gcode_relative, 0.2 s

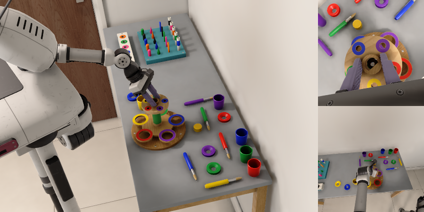R 619 122 177, 31 -39 -87, -79 -61 -1, 35. Base. Camera -9 -1046 1334, 36 65 -67, 83 -55 -10

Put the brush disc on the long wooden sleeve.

G91 G1 X-0.5 Y0.0 Z-11.5 A0.0 B0.0 C0.0 S26.5
